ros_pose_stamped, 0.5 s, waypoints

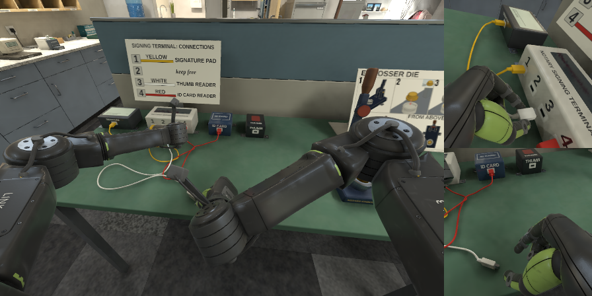R 382 79 59, 32 51 -80, 85 -53 0, 16, tips 15 25 124, 15 69 126, 6 44 74, -10 40 66, -22 39 59. L 709 286 36, 81 -5 -58, -2 -100 6, 5, tips 13 -31 125, 16 -57 126, 7 -45 64, -10 -42 57, -22 -41 52. Base. Head 5 39. Camera 108 9 452, 77 7 -63, 9 -100 0
right_pose: {position: {x: 0.3816, y: 0.0792, z: 0.0593}, orientation: {x: -0.830, y: -0.460, z: -0.277, w: 0.151}}
right_gripper: {position: 0.0160}
right_thumb: {thumb_x: 0.0150, thumb_y: 0.0253, thumb_z: 0.1243}
right_index: {index_x: 0.0148, index_y: 0.0689, index_z: 0.1255}
right_middle: {middle_x: 0.0062, middle_y: 0.0436, middle_z: 0.0738}
right_ring: {ring_x: -0.0099, ring_y: 0.0401, ring_z: 0.0659}
right_little: {little_x: -0.0215, little_y: 0.0394, little_z: 0.0595}
left_pose: {position: {x: 0.7085, y: 0.2858, z: 0.0361}, orientation: {x: 0.890, y: 0.005, z: 0.455, w: 0.031}}
left_gripper: {position: 0.0054}
left_thumb: {thumb_x: 0.0134, thumb_y: -0.0306, thumb_z: 0.1247}
left_index: {index_x: 0.0163, index_y: -0.0573, index_z: 0.1263}
left_middle: {middle_x: 0.0066, middle_y: -0.0447, middle_z: 0.0639}
left_ring: {ring_x: -0.0104, ring_y: -0.0422, ring_z: 0.0569}
left_little: {little_x: -0.0216, little_y: -0.0411, little_z: 0.0518}
base: {forward: 0.0000, left: 0.0000, turn_left: 0.000}
head: {pan: 0.094, tilt: 0.681}

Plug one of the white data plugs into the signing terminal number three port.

right_gripper: {position: 0.0157}
right_thumb: {thumb_x: 0.0151, thumb_y: 0.0246, thumb_z: 0.1243}
right_index: {index_x: 0.0148, index_y: 0.0687, index_z: 0.1254}
right_middle: {middle_x: 0.0058, middle_y: 0.0433, middle_z: 0.0734}
right_ring: {ring_x: -0.0100, ring_y: 0.0400, ring_z: 0.0658}
right_little: {little_x: -0.0213, little_y: 0.0395, little_z: 0.0595}
left_pose: {position: {x: 0.7188, y: 0.2852, z: 0.0355}, orientation: {x: 0.898, y: 0.007, z: 0.438, w: 0.034}}
left_gripper: {position: 0.0000}
left_thumb: {thumb_x: 0.0164, thumb_y: -0.0474, thumb_z: 0.1197}
left_index: {index_x: 0.0191, index_y: -0.0414, index_z: 0.1202}
left_middle: {middle_x: 0.0066, middle_y: -0.0444, middle_z: 0.0634}
left_ring: {ring_x: -0.0105, ring_y: -0.0433, ring_z: 0.0563}
left_little: {little_x: -0.0216, little_y: -0.0421, little_z: 0.0508}
base: {forward: 0.0000, left: -0.0001, turn_left: 0.000}
head: {pan: 0.092, tilt: 0.681}
